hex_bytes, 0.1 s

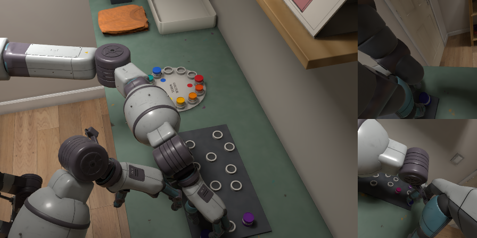R -79 860 492, 0 100 0, 100 0 5, 119, tips 21 -14 152, 28 131 153, 6 130 155. L 78 1004 498, 0 100 0, -85 0 52, 39, tips 21 -28 153, 34 -89 155, 9 -88 155. Base. Camera 1088, 0 74 67, 100 0 0

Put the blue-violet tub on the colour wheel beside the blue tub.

8008008008008008000008008008008008008008008008008137EB82F800800800AAC800800800800800800800800800800800800
